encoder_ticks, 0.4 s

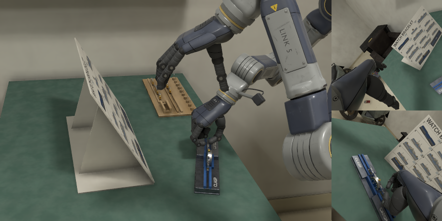R joints 25 35 -84 103 14 -74 33, 415 41 43, 2 -3 -100, 82 57 0, 3, tips 17 34 107, 19 60 107, 6 43 73, -10 41 64, -21 39 59. L joints 60 71 -35 111 62 -115 23, 437 322 341, 0 0 -100, -100 0 0, 96, tips 15 12 123, 21 -106 124, 4 -106 125, -13 -107 122, -28 -104 102. Torso joints 589. Base. Camera 370 1132 676, 13 -89 -44, -99 -16 3
2333,2445,1091,3222,2210,1207,2422,3,17,34,107,19,60,107,6,43,73,-10,41,64,-21,39,59,2729,2857,1649,3315,2758,743,2309,96,15,12,123,21,-106,124,4,-106,125,-13,-107,122,-28,-104,102,589,0,0,2048

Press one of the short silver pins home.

2313,2450,1104,3192,2212,1226,2422,3,17,34,107,18,60,107,6,43,74,-10,40,66,-21,39,60,2729,2857,1649,3315,2759,743,2309,96,15,12,123,21,-106,124,4,-106,125,-13,-107,122,-28,-104,102,589,0,0,2048
